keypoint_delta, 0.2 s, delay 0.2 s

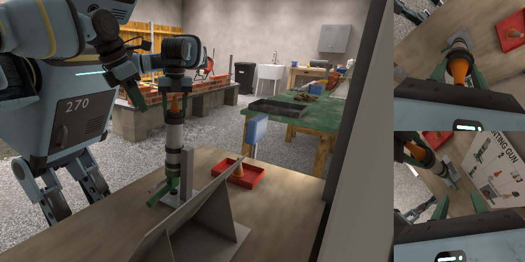R -150 158 646, 37 90 22, 51 1 -86, 50. L -68 220 812, 0 100 0, 98 0 19, 54. Base. Camera 558, 1 33 94, 100 -4 0

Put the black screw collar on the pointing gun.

R500500500 L501500502513500507485499489 B500500500
